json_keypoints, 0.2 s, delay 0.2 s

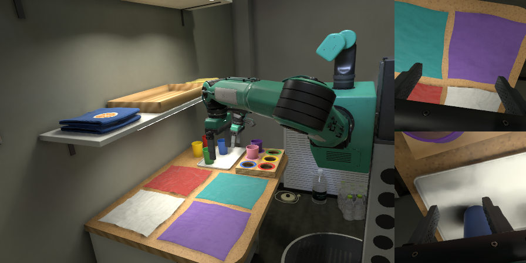R 583 -139 69, 17 0 -99, 0 100 0, 65. L 398 404 259, 0 0 -100, 0 100 0, 110. Base. Camera -3 1168 601, 52 -80 -30, -85 -51 -10
{"right": {"points": [563.0, -139.2, 187.0, 583.6, -181.4, 68.8, 583.3, -96.8, 68.8]}, "left": {"points": [398.7, 404.0, 379.1, 398.4, 468.8, 259.0, 398.5, 338.8, 259.2]}, "base": [0.0, 0.0, 0.000]}

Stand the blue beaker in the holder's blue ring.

{"right": {"points": [566.3, -118.4, 186.9, 586.9, -175.2, 68.7, 586.6, -61.5, 68.6]}, "left": {"points": [398.6, 404.0, 379.2, 398.3, 468.8, 259.0, 398.4, 338.8, 259.3]}, "base": [0.0, -0.1, 0.000]}
